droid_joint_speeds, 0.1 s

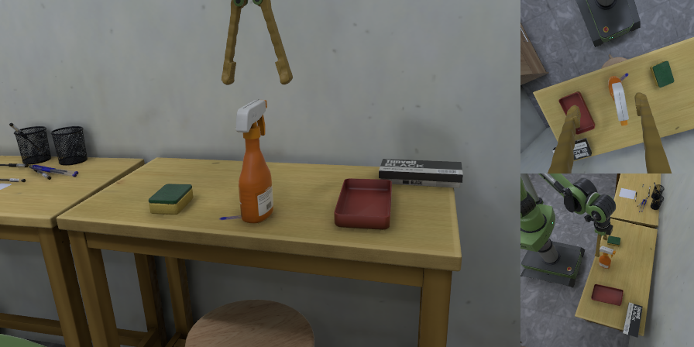R joints 21 10 115 0 89 -11, 614 -219 1033, -1 -1 -100, 17 98 -1, 96. Torso joints 174. Camera -187 -456 1151, 90 27 -33, 27 -96 -7

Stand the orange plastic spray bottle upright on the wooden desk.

[-0.11, 0.03, -0.03, 0.04, -0.04, 0.24, 0.00, 0.000]
